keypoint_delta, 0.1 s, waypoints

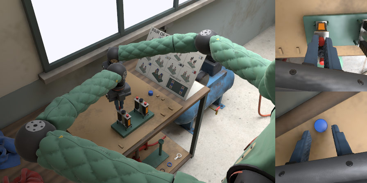R -179 990 1293, -21 89 40, 88 0 47, 39. L -98 902 903, 0 100 0, 88 0 47, 11. Camera 1050, -1 66 75, 100 1 0

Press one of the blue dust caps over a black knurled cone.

R495517508500501499500501499 L501506500489499496509499506
